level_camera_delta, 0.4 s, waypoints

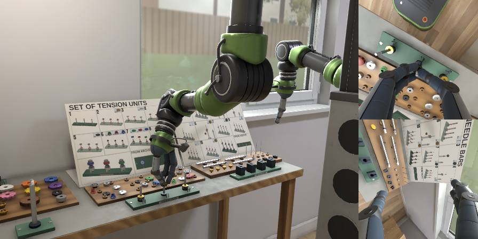R 358 167 1231, -28 72 64, -40 -69 60, 126, tips 0 -75 146, 12 74 147, -12 74 147. L -41 359 909, 3 100 5, -54 6 -84, 0, tips 0 8 145, 12 -8 146, -12 -9 147. Base. Camera 423, 0 19 98, 100 -2 0

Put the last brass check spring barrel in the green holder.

R500500500t500500500i500500500m500500500 L500514501t500493497i500505498m500507497 B500500500
